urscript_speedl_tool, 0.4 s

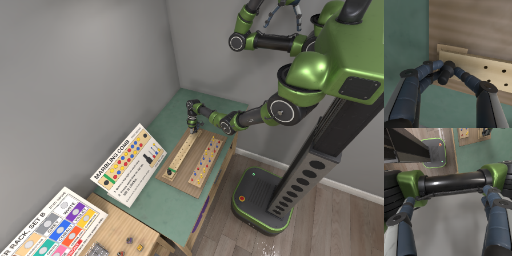R 389 373 916, 0 100 0, -83 0 55, 126, tips 0 -75 146, 12 74 147, -12 74 147. L -73 1045 878, 10 97 20, -42 22 -88, 18, tips 0 19 144, 12 -17 146, -12 -17 146. Base. Camera 1898, -7 76 65, 100 9 0

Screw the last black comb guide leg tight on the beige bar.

speedl(in_tool([0.000, 0.000, 0.000, 0.00, 0.00, 0.00]), a=5) # right
rq_move(0) # right
set_thumb([0.000, 0.000, 0.000]) # right
set_index([0.000, 0.000, 0.000]) # right
set_middle([0.000, 0.000, 0.000]) # right
speedl(in_tool([-0.006, -0.001, 0.001, -0.01, 0.46, 2.16]), a=5) # left
rq_move(247) # left
set_thumb([0.000, 0.000, 0.000]) # left
set_index([0.000, 0.000, 0.000]) # left
set_middle([0.000, 0.000, 0.000]) # left
set_base([0.000, 0.000, 0.000])
